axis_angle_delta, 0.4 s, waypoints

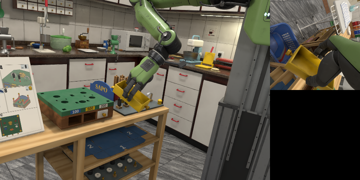R 249 -378 996, -16 -46 -87, 99 -3 -17, 52, tips 15 13 124, 24 80 126, 6 80 125, -10 43 56. Base. Camera 882 2 1225, -83 -49 -28, -54 84 12

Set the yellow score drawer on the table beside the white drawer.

position: 0.1 0.1 0.1; rotation: 0.27 -0.82 0.51 0.2; gripper: 3.7; thumb: 0.4 3.8 -1.1; index: -0.1 -2.0 -0.3; middle: 0.0 -1.8 -0.4; ring: 0.0 0.0 0.0
base: 2.3 0.0 -1.2
